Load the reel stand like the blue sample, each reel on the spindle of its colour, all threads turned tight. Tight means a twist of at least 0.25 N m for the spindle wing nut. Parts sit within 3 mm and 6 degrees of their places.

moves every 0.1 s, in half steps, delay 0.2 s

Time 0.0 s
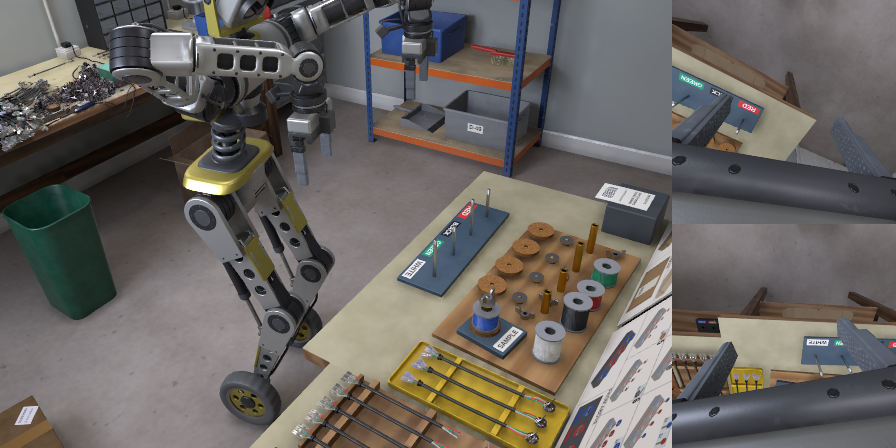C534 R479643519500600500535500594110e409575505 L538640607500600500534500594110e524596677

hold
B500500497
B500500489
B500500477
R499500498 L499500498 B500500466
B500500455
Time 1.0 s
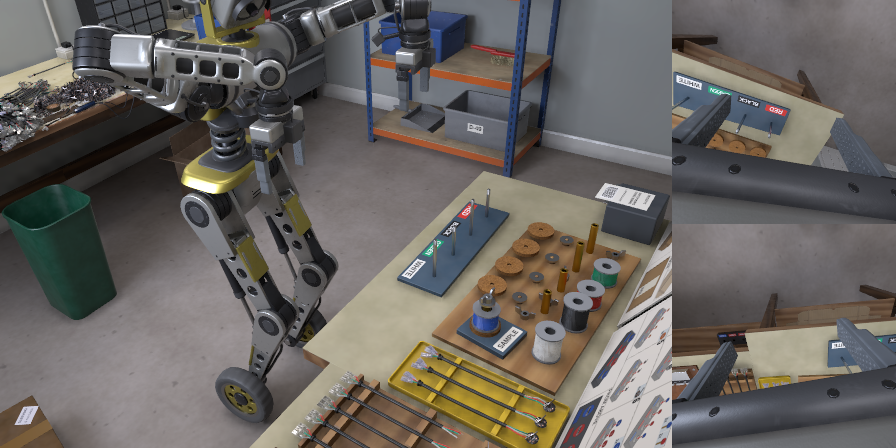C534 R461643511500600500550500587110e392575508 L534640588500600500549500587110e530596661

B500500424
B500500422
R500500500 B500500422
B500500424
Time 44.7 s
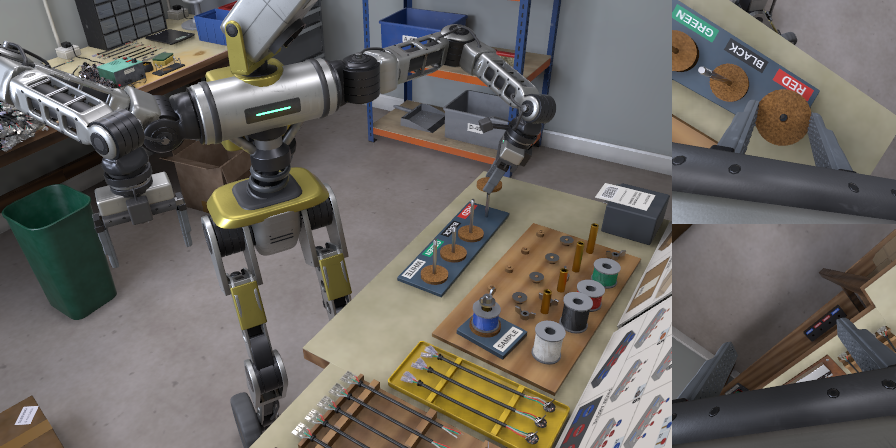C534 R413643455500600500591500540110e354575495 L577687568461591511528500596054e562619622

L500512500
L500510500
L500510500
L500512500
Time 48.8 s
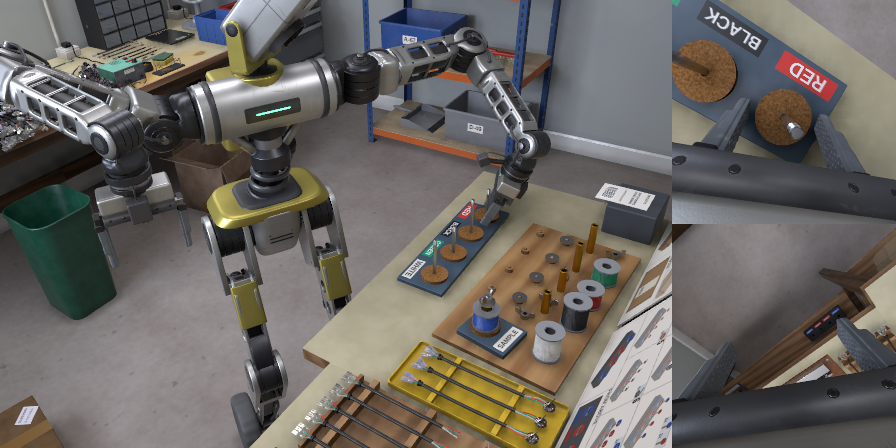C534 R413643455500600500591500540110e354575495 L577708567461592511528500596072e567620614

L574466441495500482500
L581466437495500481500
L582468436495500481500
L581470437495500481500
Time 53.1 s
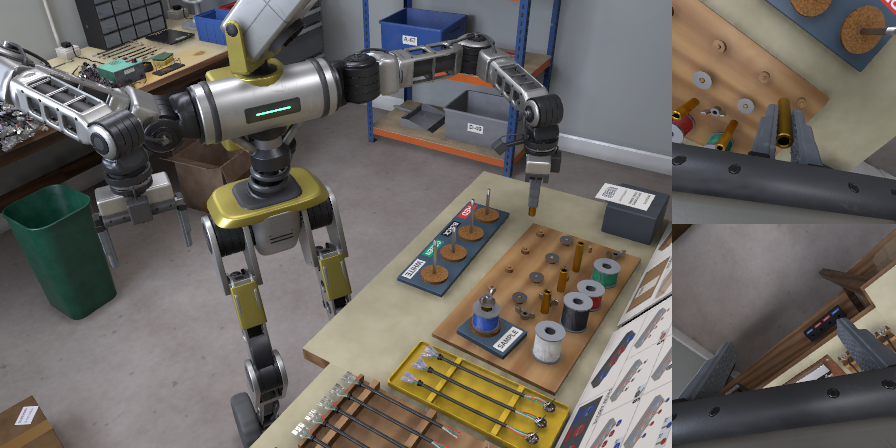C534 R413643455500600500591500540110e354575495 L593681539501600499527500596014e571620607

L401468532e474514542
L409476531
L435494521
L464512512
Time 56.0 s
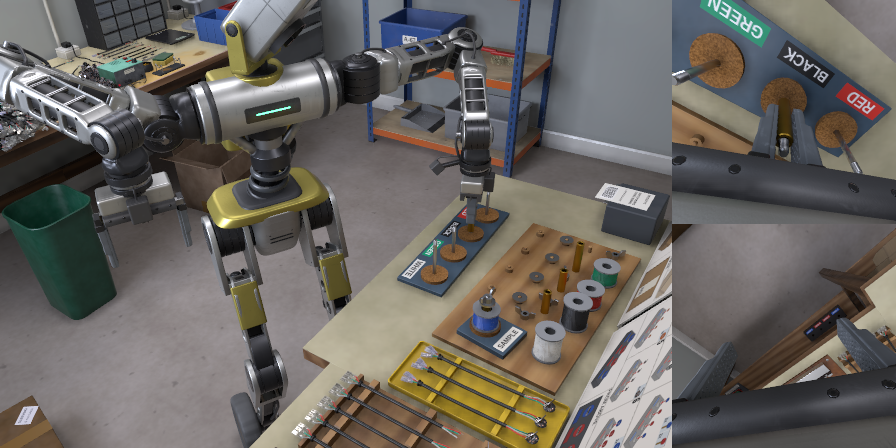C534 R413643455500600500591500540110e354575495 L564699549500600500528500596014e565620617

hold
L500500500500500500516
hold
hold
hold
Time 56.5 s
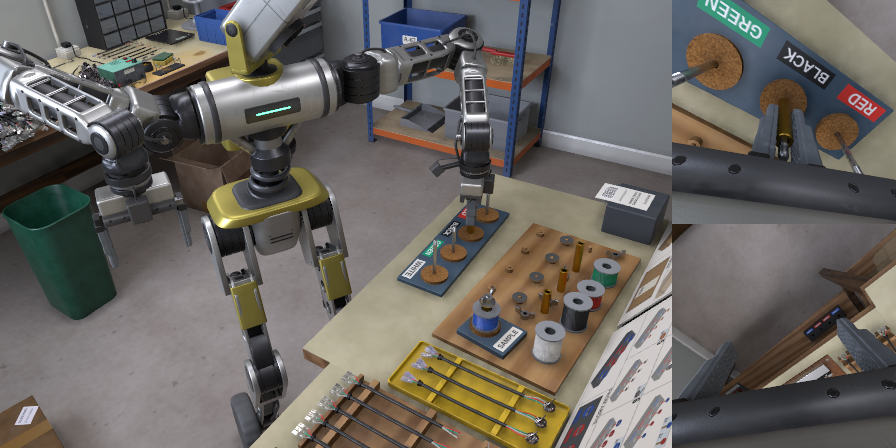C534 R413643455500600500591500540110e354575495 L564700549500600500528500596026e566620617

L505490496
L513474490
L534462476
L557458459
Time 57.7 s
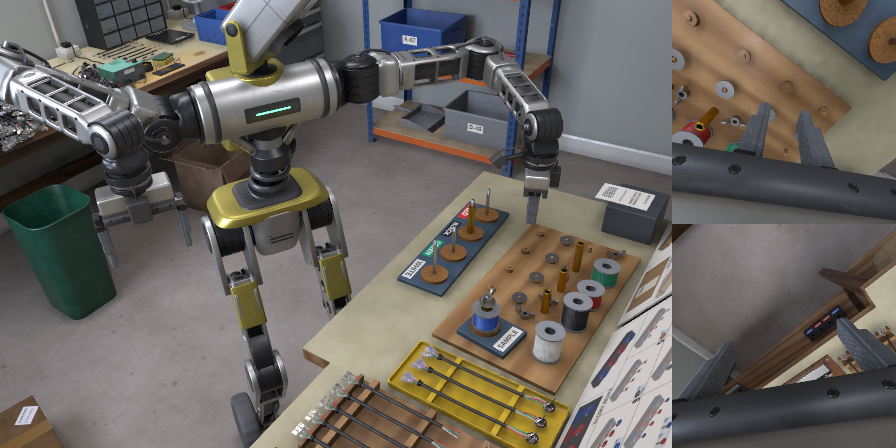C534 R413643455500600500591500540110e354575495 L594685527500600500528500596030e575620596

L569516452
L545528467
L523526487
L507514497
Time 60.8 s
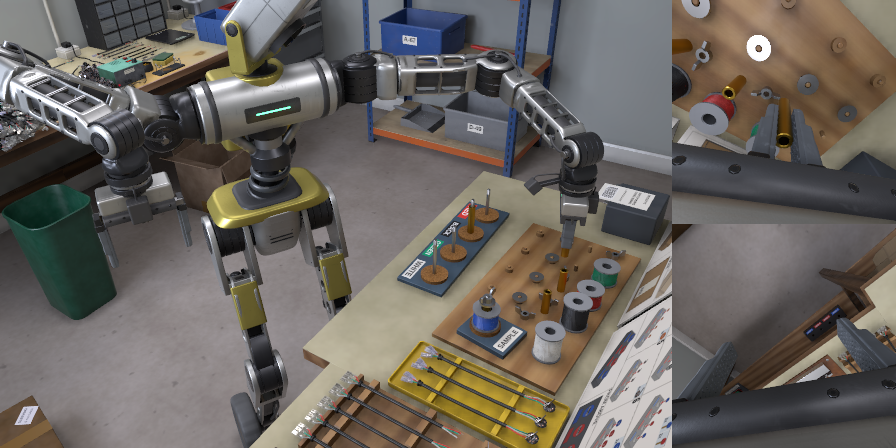C534 R413643455500600500591500540110e354575495 L605690512501600500528500596014e577621576

L397466499
L395468500
L395470500
L395470500
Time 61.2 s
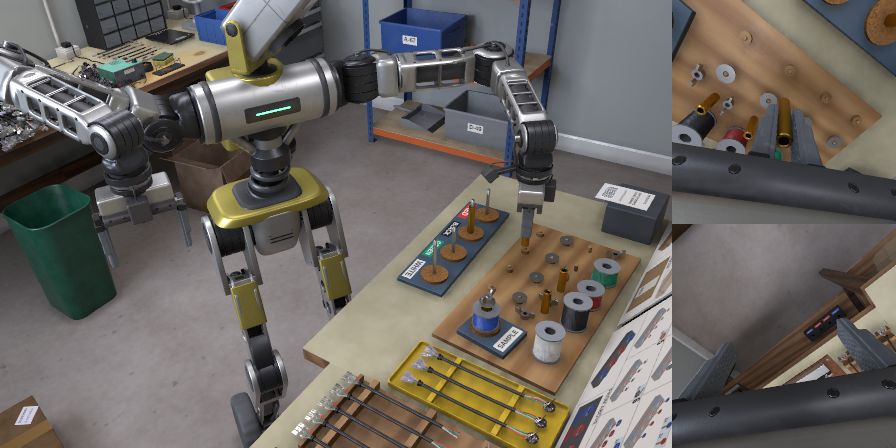C534 R413643455500600500591500540110e354575495 L582683512501600500528500596014e577618583

L394472498
L394474498
L395476500e499482464
L397480501e499480458
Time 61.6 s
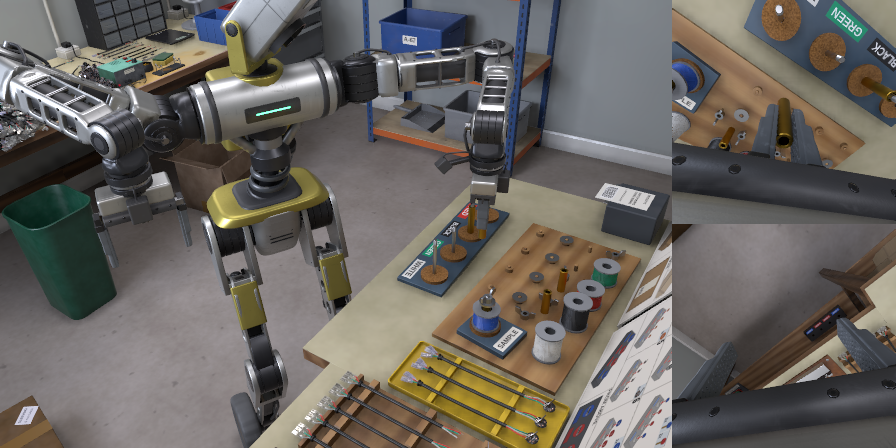C534 R413643455500600500591500540110e354575495 L559676512501600500527500596014e577617583

L418490499e499492460
L451510500e500502472
L478518500e499502486
L494510500500500500500
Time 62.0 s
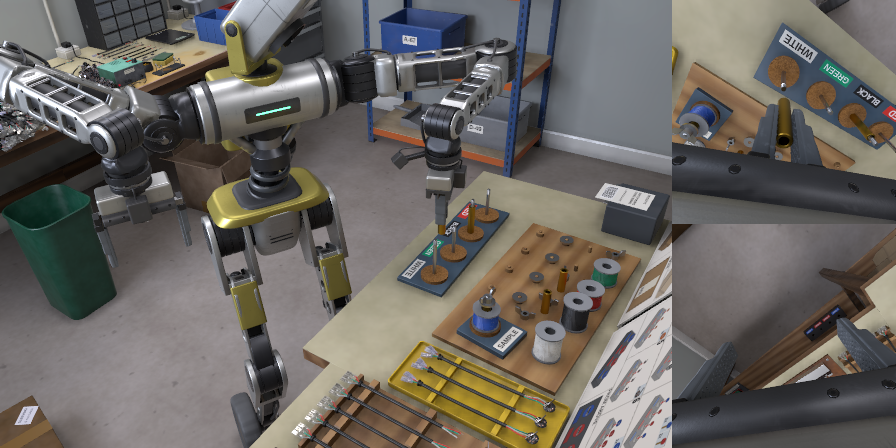C534 R413643455500600500591500541110e354575495 L540673512501600500528500596014e577614575

hold
hold
hold
hold
L500504500
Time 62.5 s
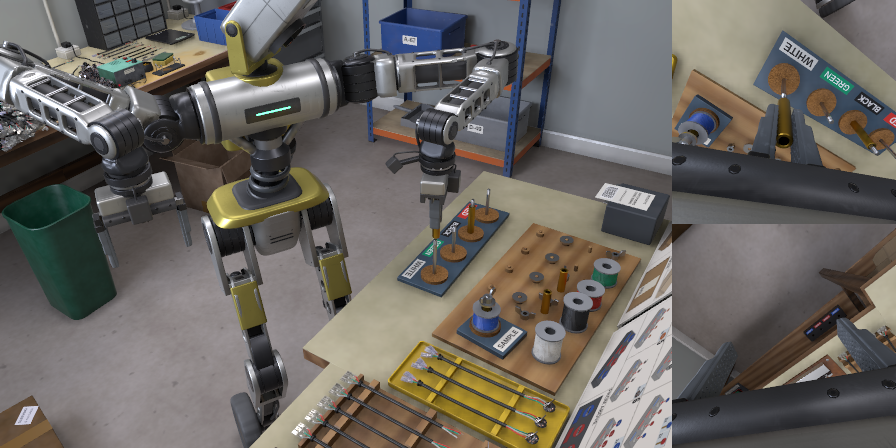C534 R413643455500600500591500540110e354575495 L538675512501600500528500596014e577614573

L498508501
L498510501
L498508501
L500508500
L500508500
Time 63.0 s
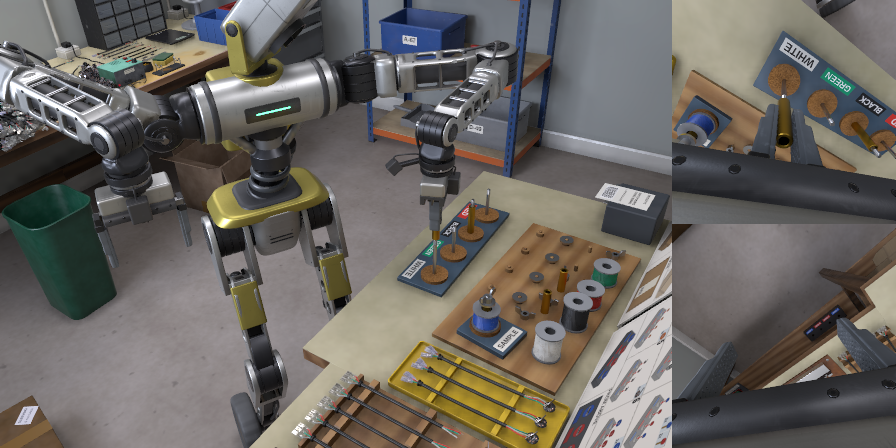C534 R413643455500600500591500540110e354575495 L538677512501600500528500596014e577615573

hold
hold
hold
L500514500
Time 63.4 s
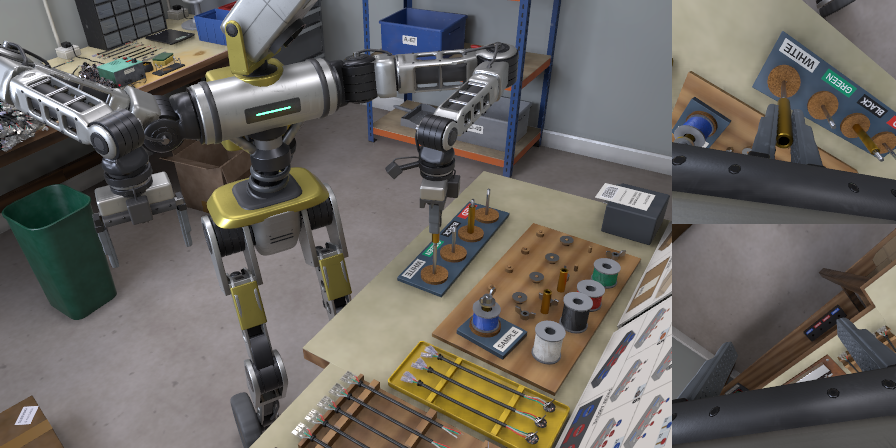C534 R413643455500600500591500540110e354575495 L538678512501600500528500596014e577615572

L500528500
L500542500
L500548500
L500550500
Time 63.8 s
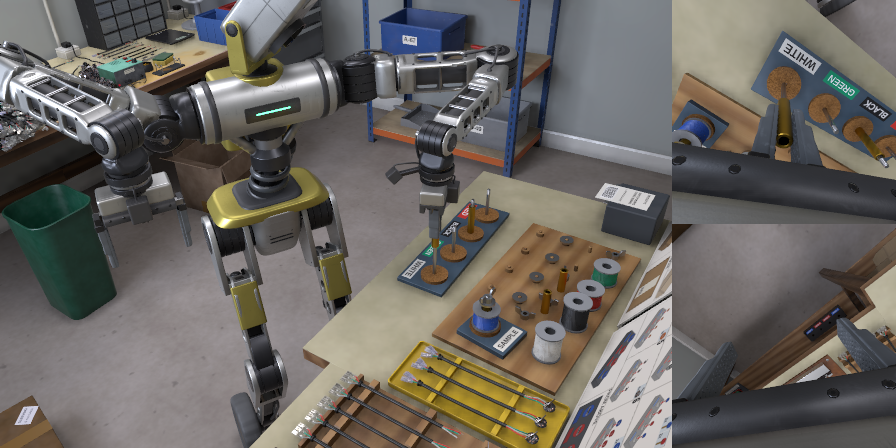C534 R413643455500600500591500540110e354575495 L538682512501600500528500596014e577616572

L500550500
L500548500
L500544500
L500532500
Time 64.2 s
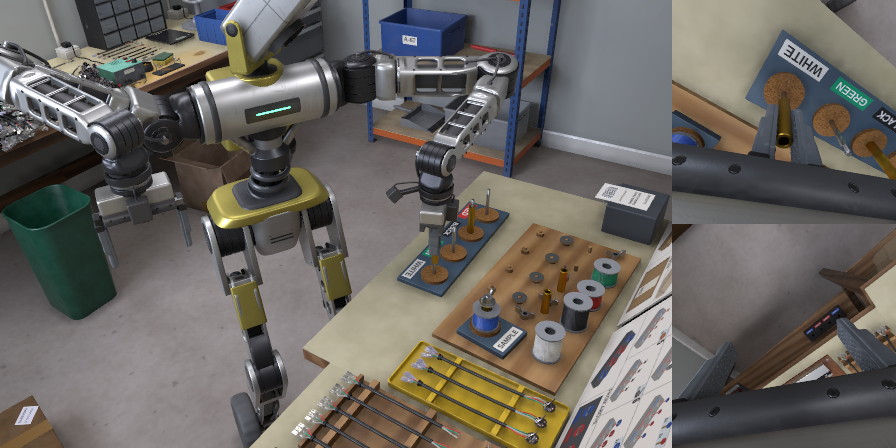C534 R413643455500600500591500540110e354575495 L538693512501600500528500596014e577620570

L500522500
L500510500
hold
hold
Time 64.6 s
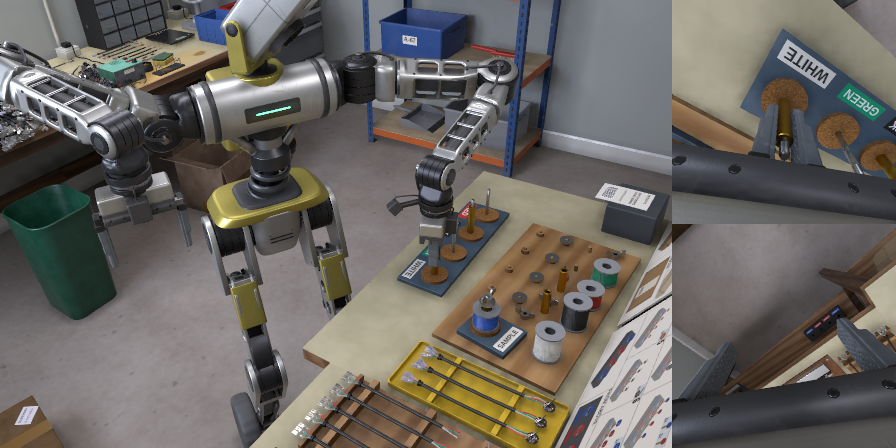C534 R413643455500600500591500540110e354575495 L538700512501600500528500596014e577623569

L500502500500500500516
hold
hold
hold
L506494498
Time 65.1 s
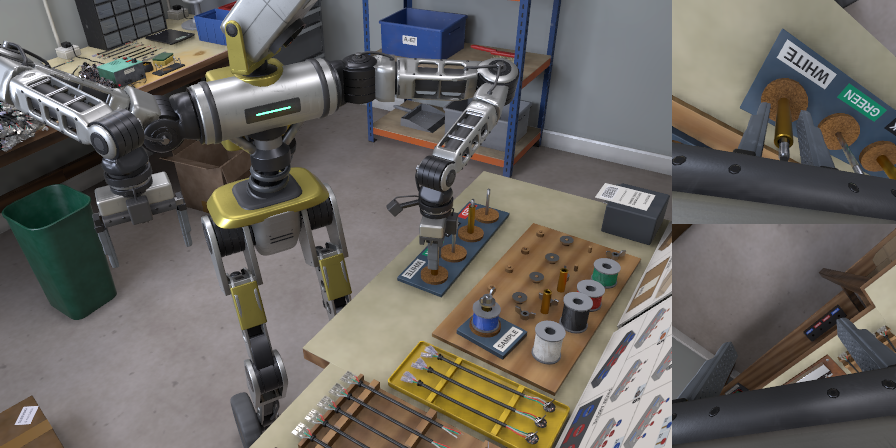C534 R413643455500600500591500540110e354575495 L538700512501600500528500596030e577623569

L516482492
L536476477
L559480464
L576484453e501484491
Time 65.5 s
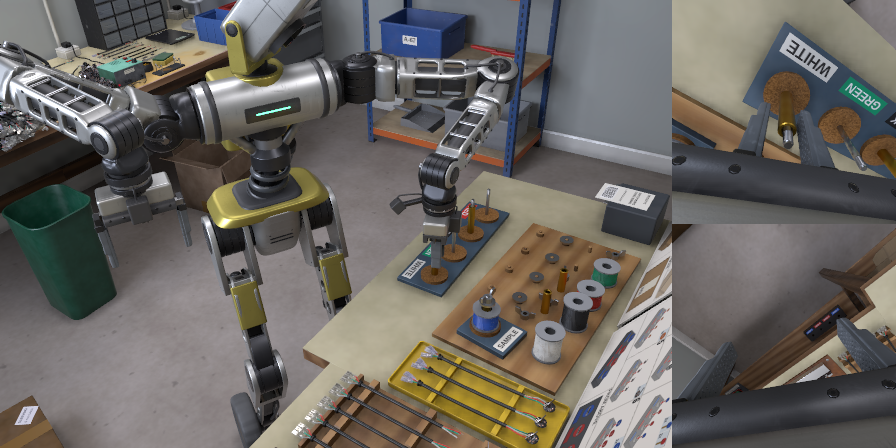C534 R413643455500600500591500540110e354575495 L541698511501600500528500596030e577623570

L584488450e497488486
L585488448500500500500e498494477
L585492448
L585492448
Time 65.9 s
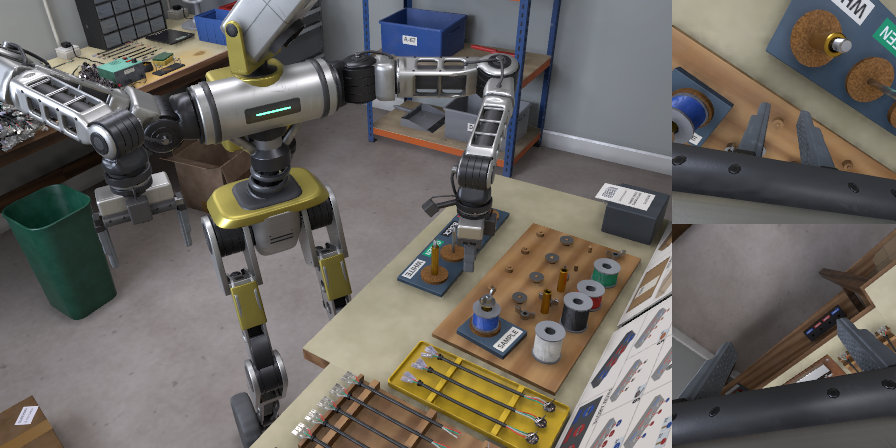C534 R413643455500600500591500540110e354575495 L557694501500600500527500596030e577620568

L585492448
L583494449
L580498452
L567502461
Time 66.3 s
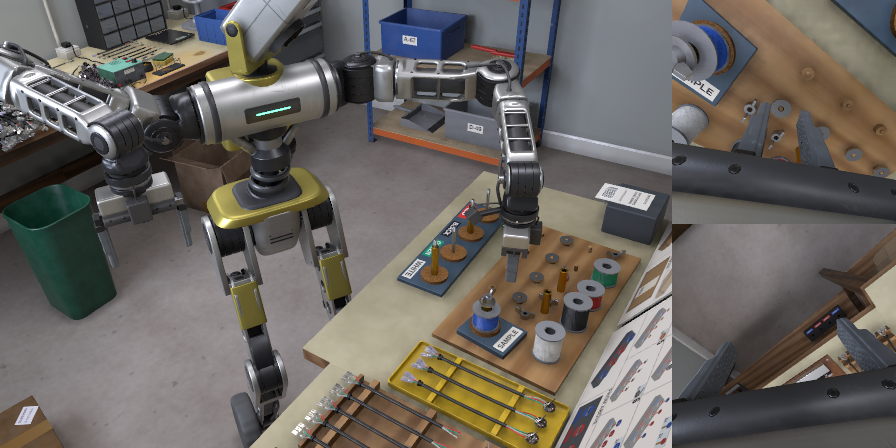C534 R413643455500600500591500540110e354575495 L576693489500600500528500596030e575620561

L549504470
L530506482
hold
hold
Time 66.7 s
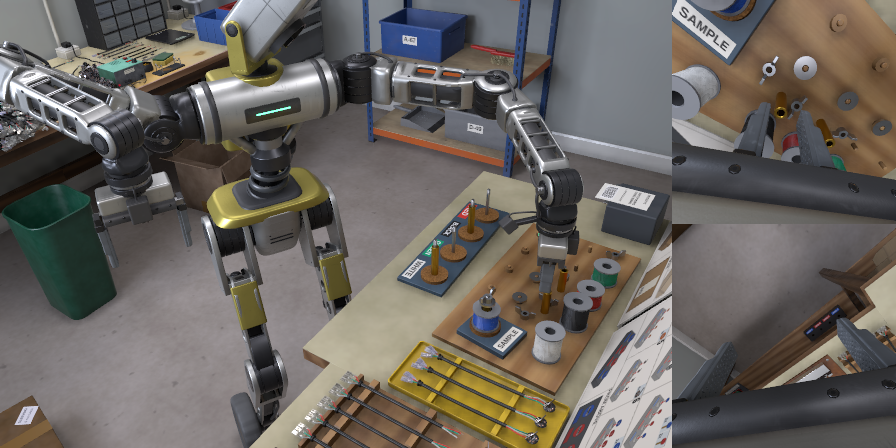C534 R413643455500600500591500540110e354575495 L589693482500600500528500596030e572622551

hold
L500514500
L502528499
L499538498
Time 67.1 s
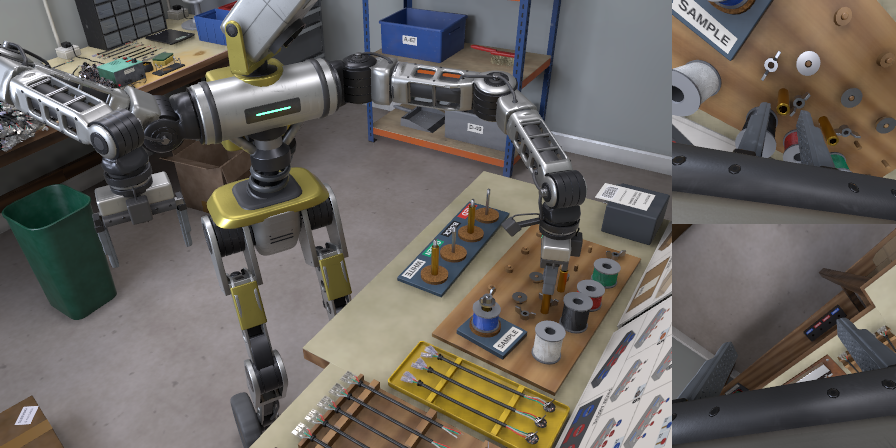C534 R413643455500600500591500540110e354575495 L589694481500600500528500596030e572623549

L499540498
L500532500
L501522502
L500510500
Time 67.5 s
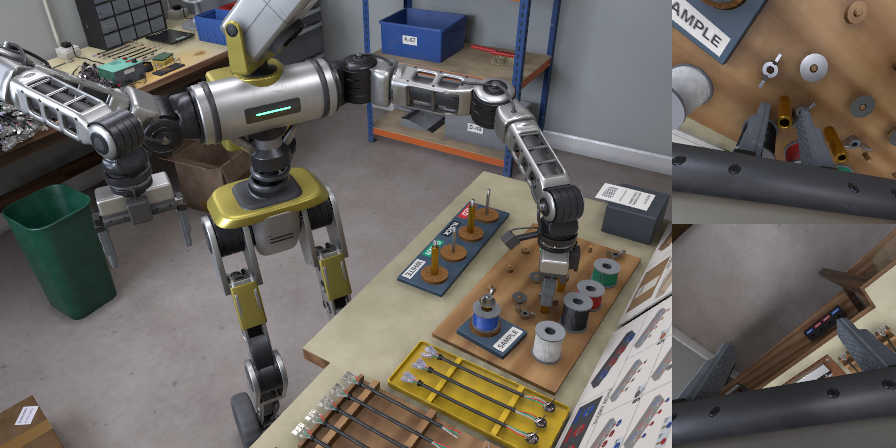C534 R413643455500600500591500540110e354575495 L589702481500600500528500596030e571626548

L500504500
hold
hold
L500500500500500500470
hold
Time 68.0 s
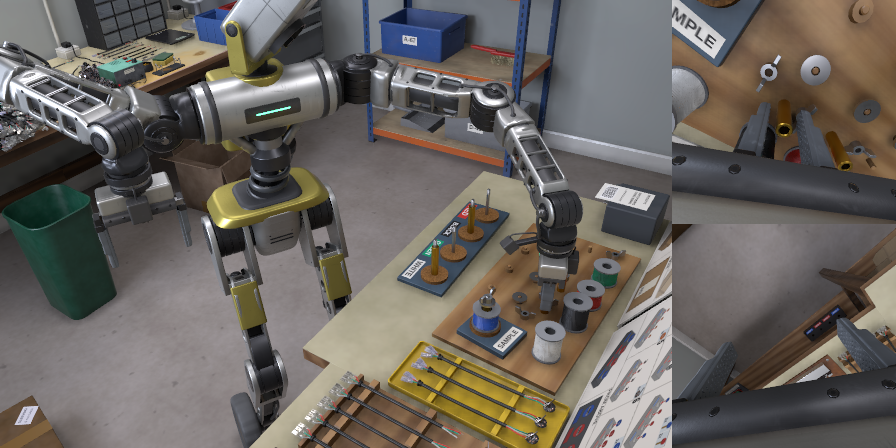C534 R413643455500600500591500540110e354575495 L589704481501600500528500596030e571627547

hold
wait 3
L500496500
L500478500
L497460503
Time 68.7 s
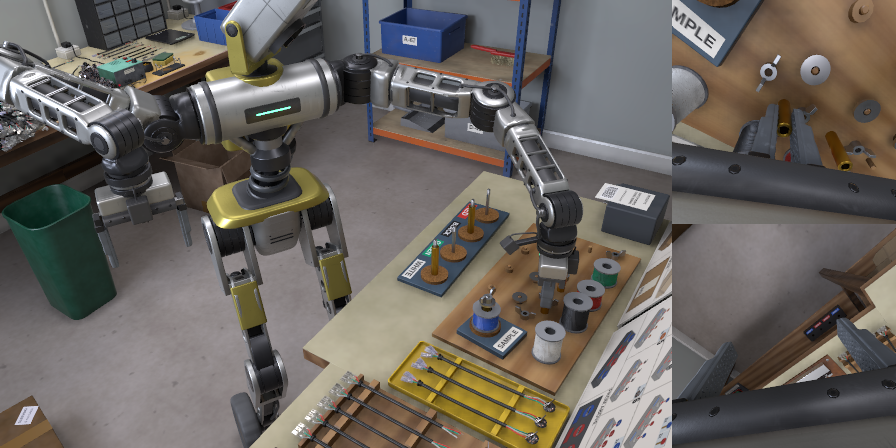C534 R413643455500600500591500540110e354575495 L589704481501600500527500596014e571627547

L485456521
L467462543
L453464561
L445464573e521474582
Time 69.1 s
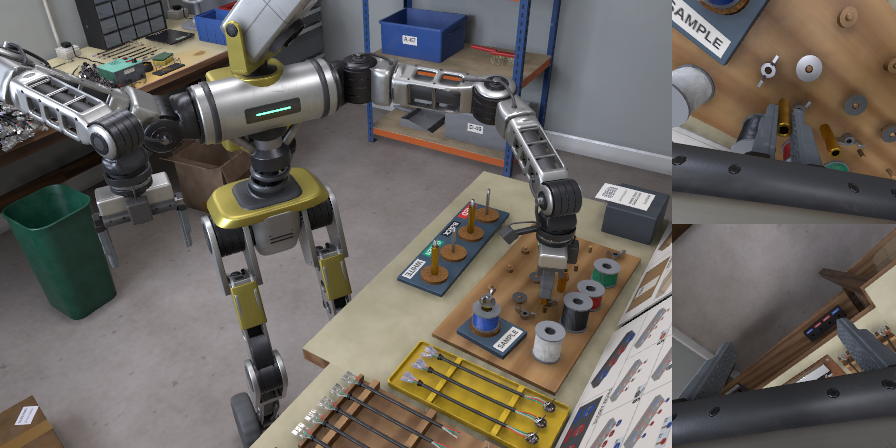C534 R413643455500600500591500540110e354575495 L588697483501600500528500596014e572624551

L440466579e517478582
L439468580e508486581
L437468580e502492578
L437470580e499496575
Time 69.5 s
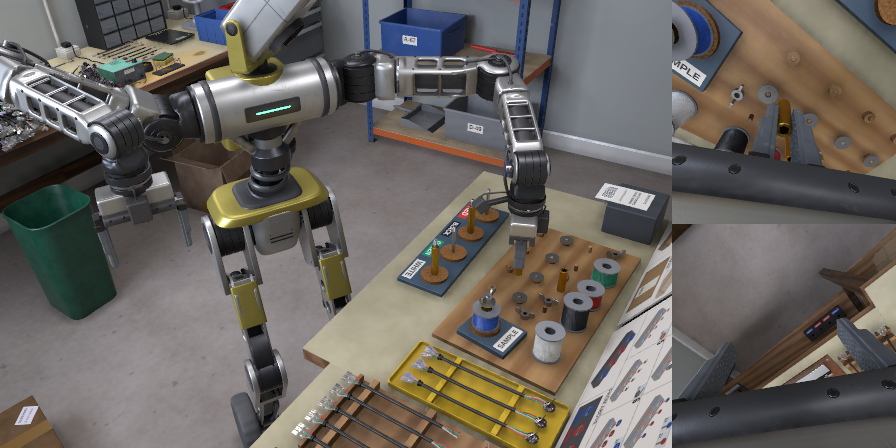C534 R413643455500600500591500540110e354575494 L577689498501600499528500596014e577619568

L437470582
L439472580
L440476577
L446482570
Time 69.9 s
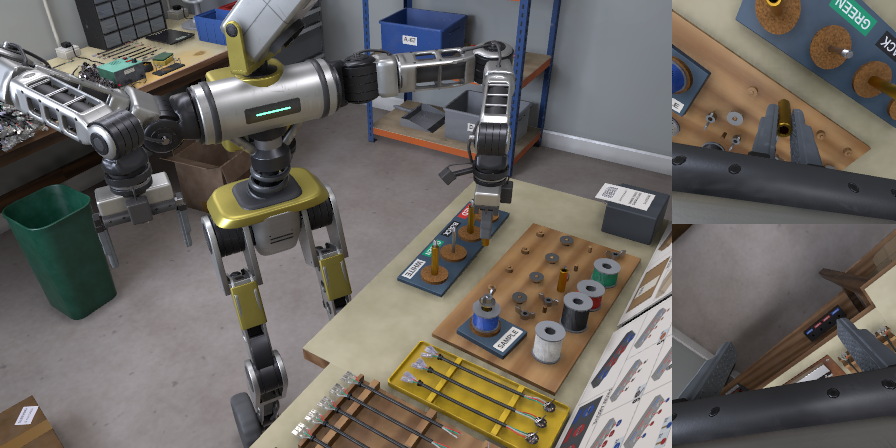C534 R413643455500600500591500540110e354576495 L563683515501600499528500596014e577618586

L463498549
L480514525
L493516509
L499506503
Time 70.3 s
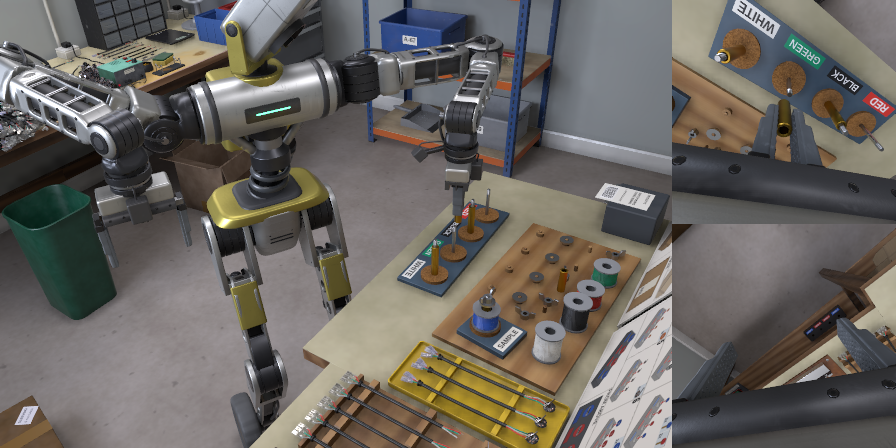C534 R413643455500600500591500540110e354575495 L552679529501600499528500596014e574619598

hold
hold
L502504499
L502508499
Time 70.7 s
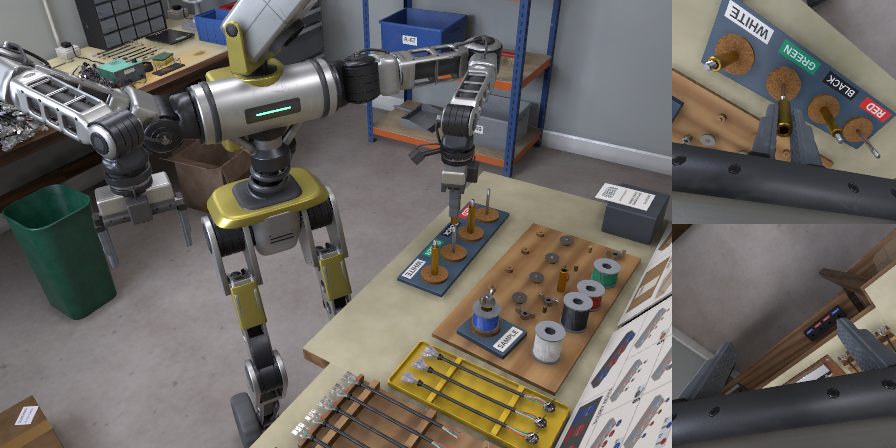C534 R413643455500600500591500540110e354575495 L551681531500600500527500596014e574620599

L500510500
L500508500
L500508500
L500508500
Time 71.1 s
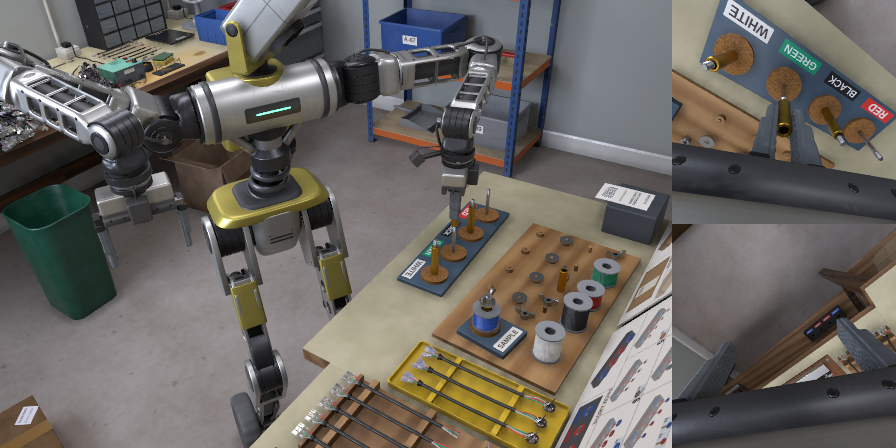C534 R413643455500600500591500540110e354575495 L551683531500600500528500596014e574620599

hold
hold
hold
L500514500
L500530500
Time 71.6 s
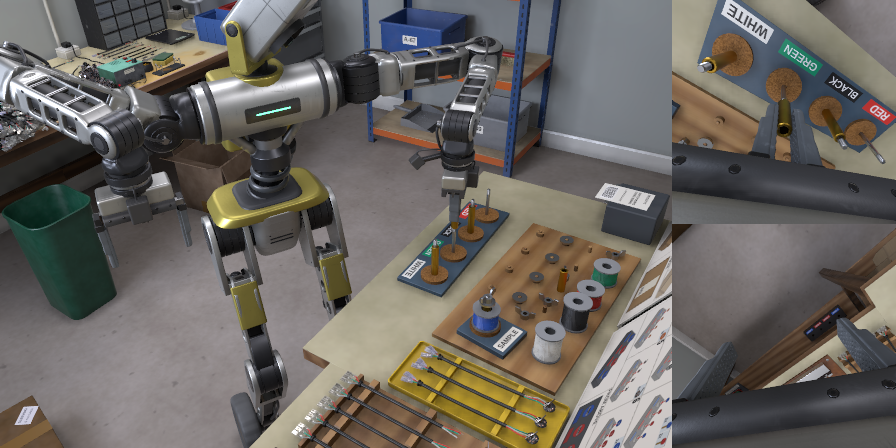C534 R413643455500600500591500540110e354575495 L551684531500600500528500596014e574620598

L500544500
L500550500
L500550500
L500546500
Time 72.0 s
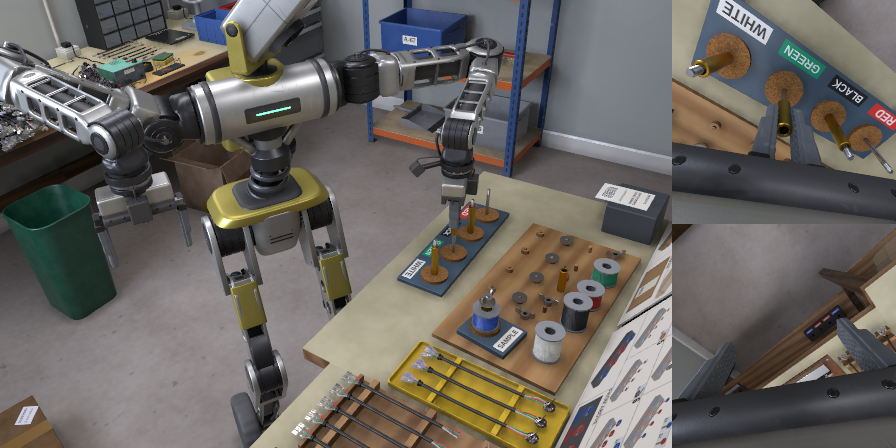C534 R413643455500600500591500540110e354575495 L551690531500600500527500596014e575621597

L500534500
L500522500
L500510500
hold
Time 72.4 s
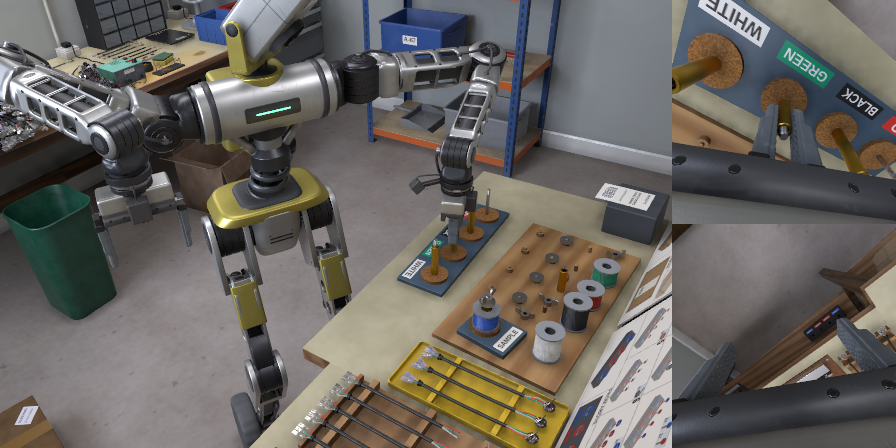C534 R413643455500600500591500540110e354575495 L551699531500600500528500596014e575622595

L500500500
hold
L500500500500500500516
hold
hold
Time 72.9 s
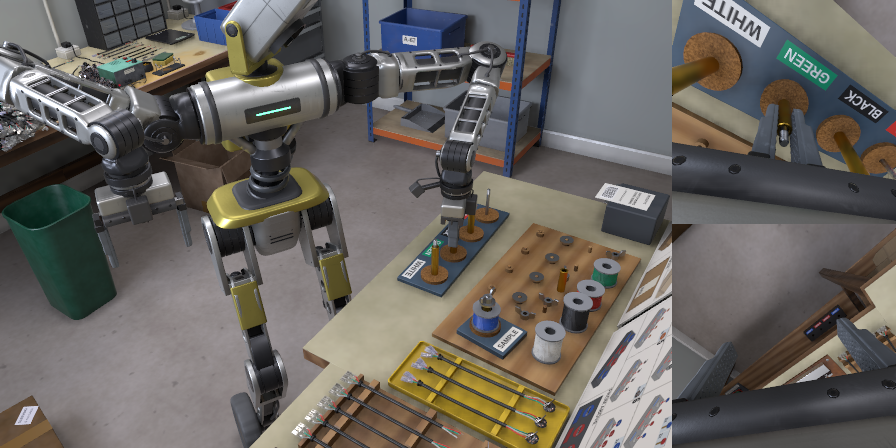C534 R413643455500600500591500540110e354575495 L551701531500600500528500596014e575622594

hold
L502496499
L509482495
L520468486
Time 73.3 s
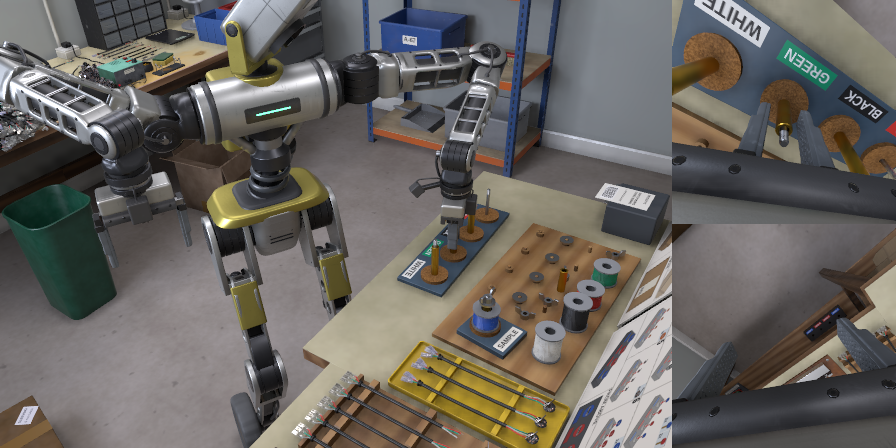C534 R413643455500600500591500540110e354575495 L551701531500600500528500596030e575622594

L545462467
L568464454
L582468445e509486467
L585474442e509486456
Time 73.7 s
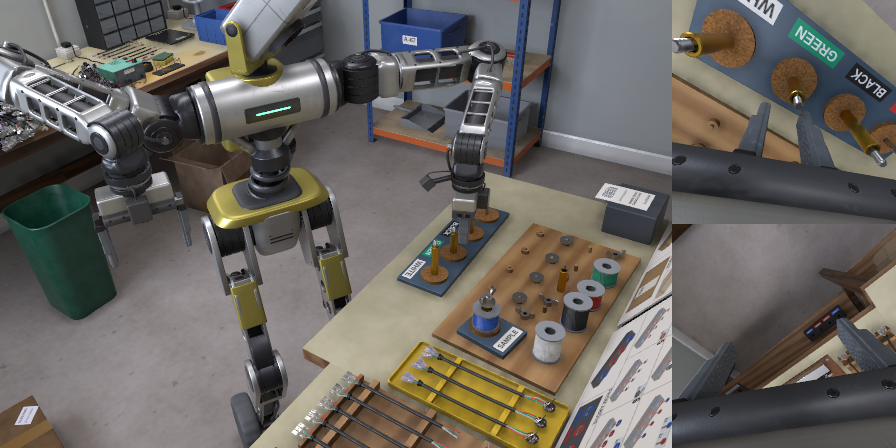C534 R413643455500600500591500540110e354575495 L558694526500600500527500596030e575621594

L586480441e508490450
L589484442e503496447
L589488442e502496439
L588494440e500496434
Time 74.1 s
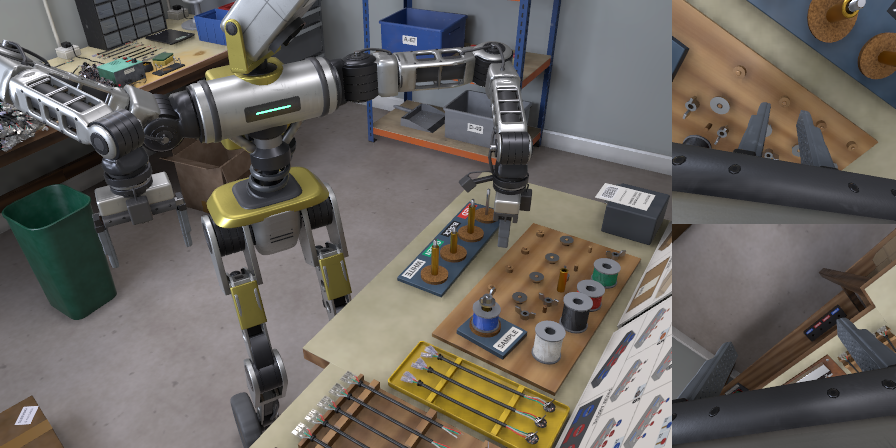C534 R413643455500600500591500540110e354575494 L577689513500600500528500596030e577619585

L585504442
L579514448
L555526464
L531530480
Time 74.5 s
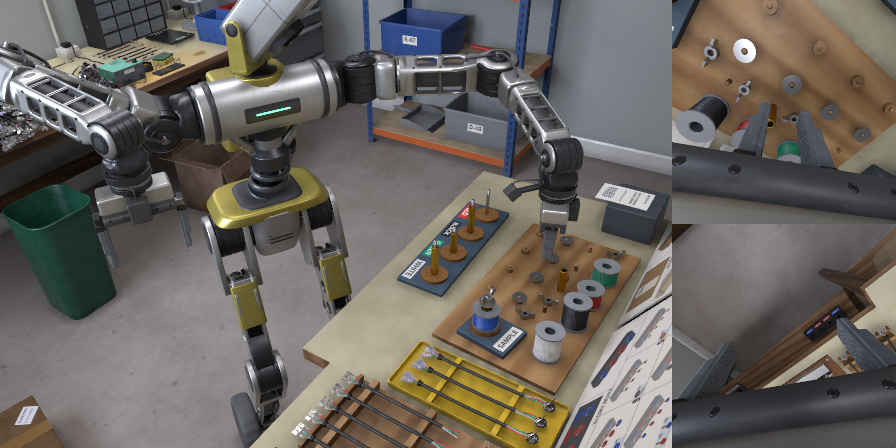C534 R413643455500600500591500540110e354576495 L596689501500600500528500596030e577619570

L514520492
hold
hold
hold
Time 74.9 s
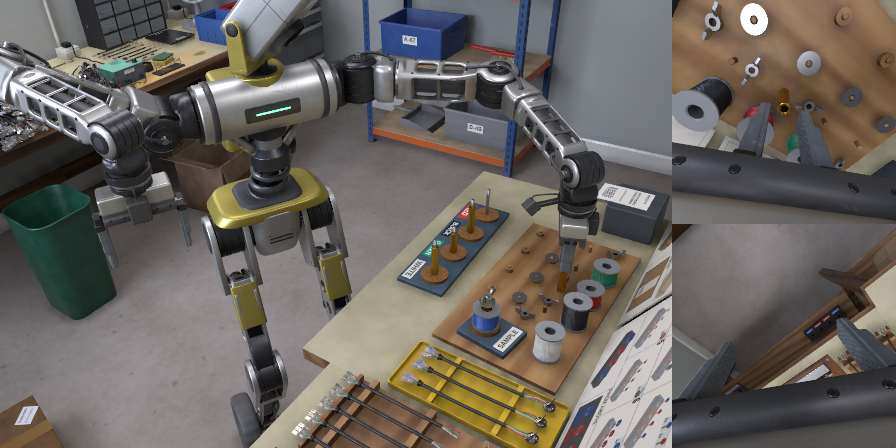C534 R413643455500600500591500540110e354575495 L602693497500600500528500596030e576621562

L500514500
L500530500
L500540500
L500540500
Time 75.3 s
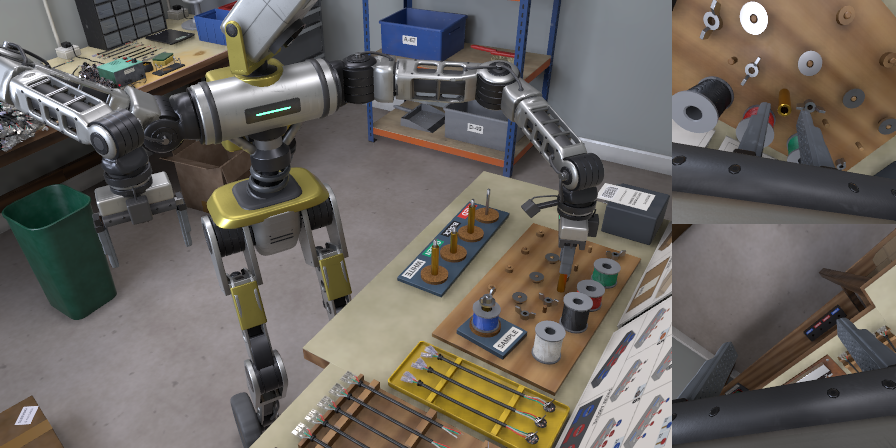C534 R413643455500600500591500540110e354575495 L602695497501600500528500596030e576622561

L500532500
L500522500
hold
L500504500
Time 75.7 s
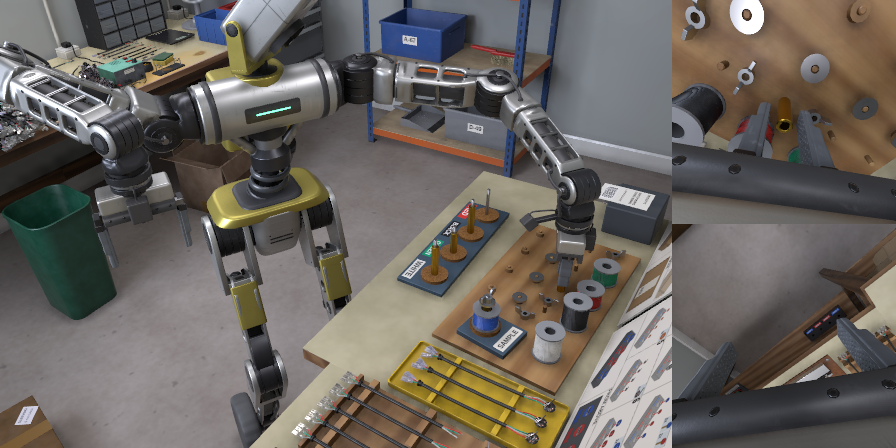C534 R413643455500600500591500540110e354575495 L602703497501600500527500596030e575625560

L500500500
hold
L500498500500500500470
hold
L500500500
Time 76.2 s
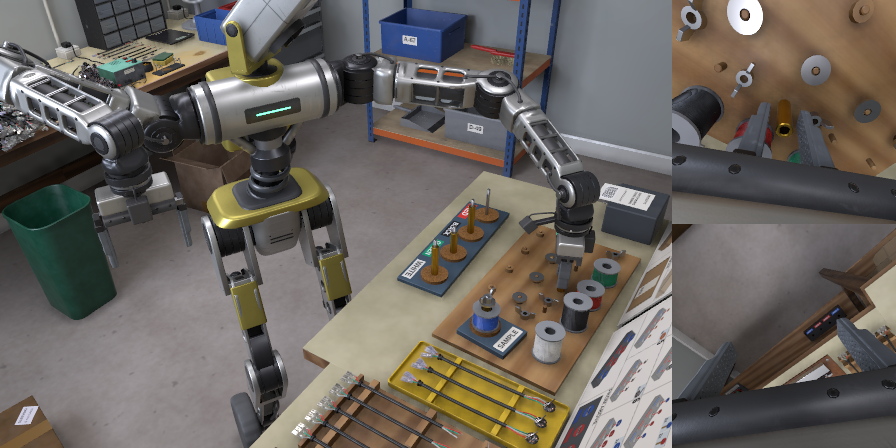C534 R413643455500600500591500540110e354575495 L602704497501600500528500596030e575626560

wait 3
L500496500
L500480500
L499460503
L490458525
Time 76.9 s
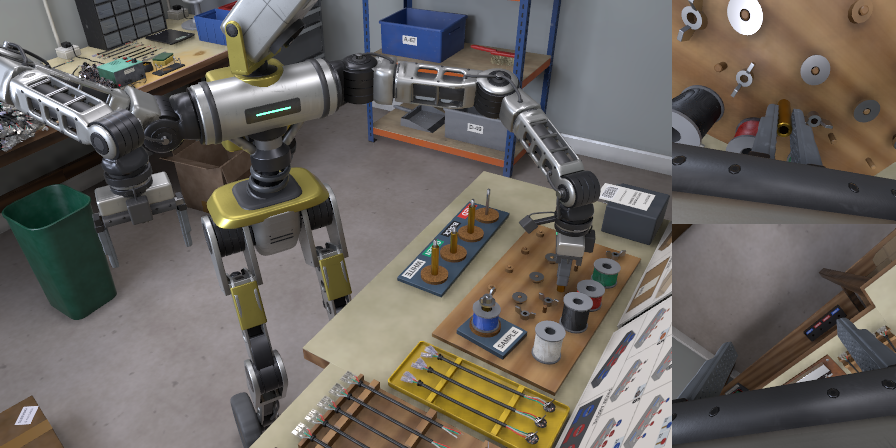C534 R413643455500600500591500540110e354575495 L602703497501600500528500596014e575625560

L482466552
L475470578
L469468591
L466470595
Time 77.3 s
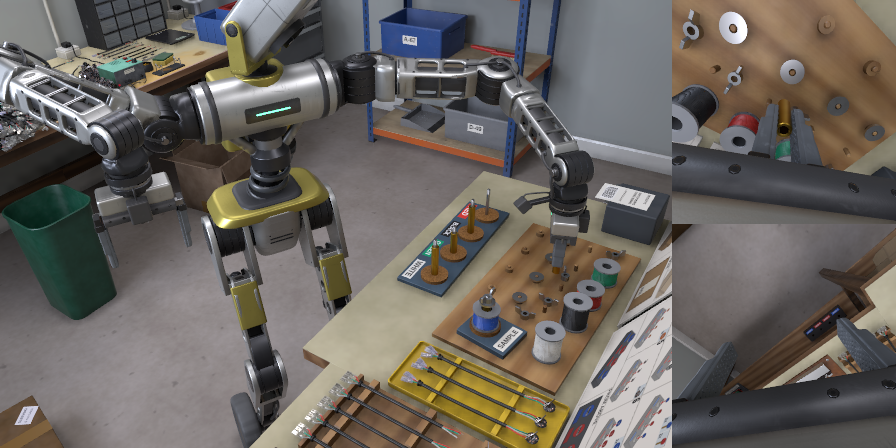C534 R413643455500600500591500540110e354575495 L599695504501600500528500596014e577622568

L466472595
L467472597
L467474597
L465474597
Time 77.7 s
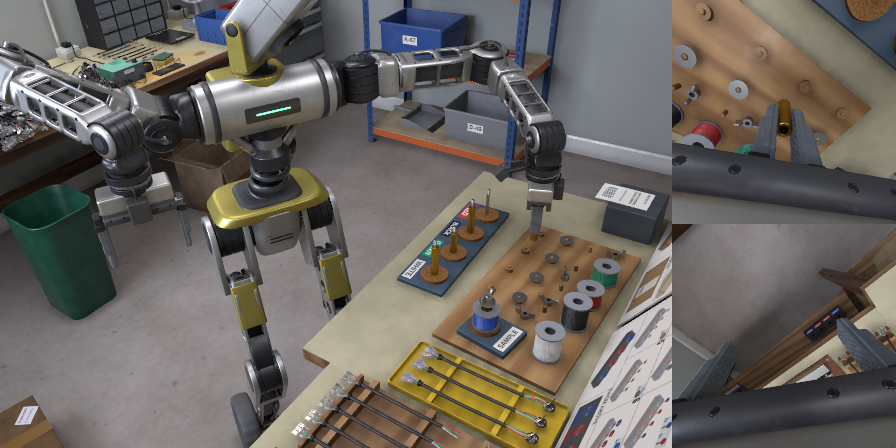C534 R413643455500600500591500540110e354575495 L592688525501600499528500596014e576620591

L465474597
L465476599e444516594
L467478597e438518590
L468482594e433516582
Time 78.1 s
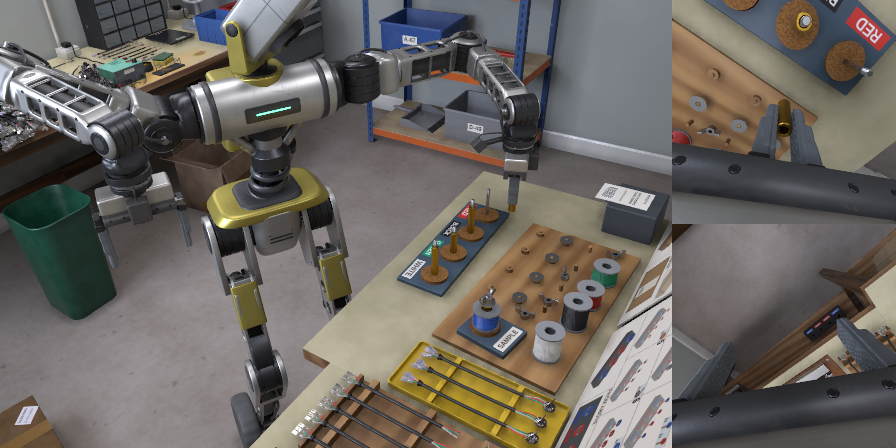C534 R413643455500600500591500540110e354575495 L584683546501600500528500596014e568621613

L471486586e433510571
L480502559e450510547
L488516530
L497514510
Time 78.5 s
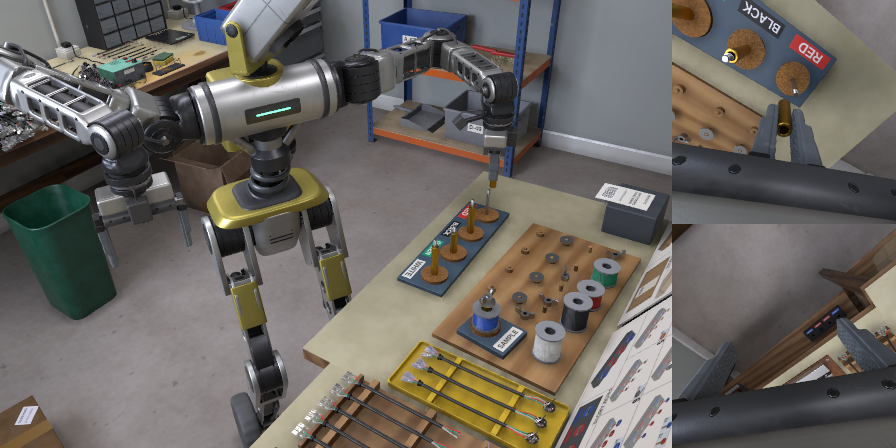C534 R413643455500600500591500540110e354576495 L578679564501600499527500596014e553624632

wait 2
L500500500
hold
L500504500
L502508499
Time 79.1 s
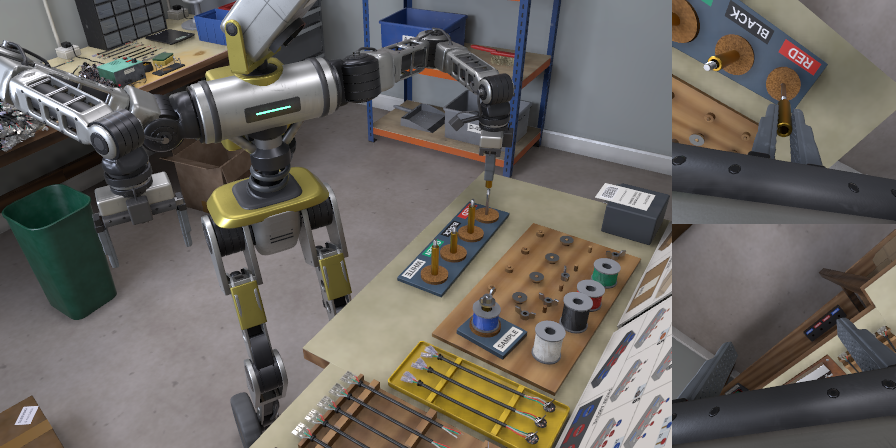C534 R413643455500600500591500540110e354575495 L577681568500600500528500596014e550625635

L502508499
L502506499
L500508500
L500508500
